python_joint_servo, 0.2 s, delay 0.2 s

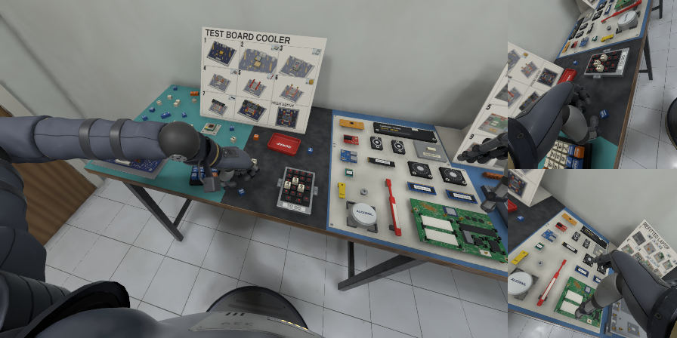R joints 82 94 -59 135 -102 82 -129, 400 -370 1038, 1 0 -100, 98 -17 1, 96, tips 15 -12 123, 21 106 124, 4 106 125, -13 107 122, -28 104 102. L joints 87 55 -97 132 63 -52 33, 417 97 891, 1 0 -100, -62 79 0, 12, tips 17 -28 107, 17 -66 108, 6 -43 75, -10 -40 66, -22 -39 60. Torso joints 631. Base. Camera 125 12 1335, 61 10 -78, 16 -99 0
right.servo_j([1.426, 1.645, -1.022, 2.353, -1.781, 1.435, -2.252])
right.gripper.move(0.096)
right.move_thumb(0.015, -0.012, 0.123)
right.move_index(0.021, 0.106, 0.124)
right.move_middle(0.004, 0.106, 0.125)
right.move_ring(-0.013, 0.107, 0.122)
right.move_little(-0.028, 0.104, 0.102)
left.servo_j([1.520, 0.962, -1.687, 2.298, 1.104, -0.900, 0.571])
left.gripper.move(0.012)
left.move_thumb(0.017, -0.028, 0.107)
left.move_index(0.017, -0.066, 0.108)
left.move_middle(0.006, -0.043, 0.075)
left.move_ring(-0.010, -0.040, 0.066)
left.move_little(-0.022, -0.039, 0.060)
torso.move(0.631)
base.move(0.000, 0.000, 0.000)

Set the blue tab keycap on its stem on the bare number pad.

right.servo_j([1.424, 1.647, -1.024, 2.354, -1.783, 1.431, -2.252])
left.servo_j([1.448, 0.938, -1.742, 2.274, 0.987, -0.849, 0.605])
left.gripper.move(0.006)
left.move_thumb(0.017, -0.032, 0.106)
left.move_index(0.017, -0.062, 0.108)
left.move_ring(-0.010, -0.041, 0.066)
left.move_little(-0.021, -0.039, 0.060)
torso.move(0.632)
